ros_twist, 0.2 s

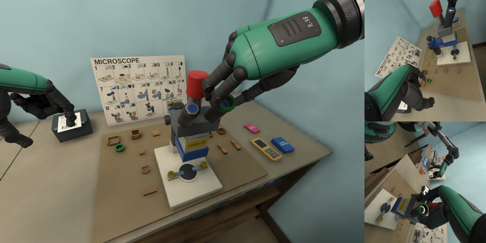R 369 -157 329, 50 4 -86, 2 100 6, 28, tips 15 25 124, 24 69 125, 6 68 125, -10 42 56, -22 42 51. L 430 162 262, 0 1 -100, -66 75 0, 34, tips 15 -13 124, 15 -80 126, 6 -44 74, -10 -40 66, -21 -39 59. Base. Head -14 26. Camera 182 -23 442, 76 -22 -60, -24 -97 5

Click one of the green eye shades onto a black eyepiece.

right_twist: {linear: {x: 0.019, y: 0.001, z: -0.029}, angular: {x: 0.00, y: 0.00, z: 0.00}}
right_gripper: {position: 0.012}
right_thumb: {thumb_x: 0.009, thumb_y: 0.073, thumb_z: -0.045}
right_index: {index_x: -0.005, index_y: -0.042, index_z: -0.017}
right_middle: {middle_x: -0.003, middle_y: -0.034, middle_z: -0.020}
right_ring: {ring_x: 0.000, ring_y: 0.000, ring_z: 0.000}
right_little: {little_x: 0.000, little_y: 0.000, little_z: 0.000}
left_twist: {linear: {x: 0.000, y: 0.000, z: 0.000}, angular: {x: 0.00, y: 0.00, z: 0.00}}
left_gripper: {position: 0.034}
left_thumb: {thumb_x: 0.000, thumb_y: 0.000, thumb_z: 0.000}
left_index: {index_x: 0.000, index_y: 0.000, index_z: 0.000}
left_middle: {middle_x: 0.000, middle_y: 0.000, middle_z: 0.000}
left_ring: {ring_x: 0.000, ring_y: 0.000, ring_z: 0.000}
left_little: {little_x: 0.000, little_y: 0.000, little_z: 0.000}
cmd_vel: {linear: {x: 0.000, y: 0.000}, angular: {z: 0.00}}
head: {pan: 0.00, tilt: 0.00}
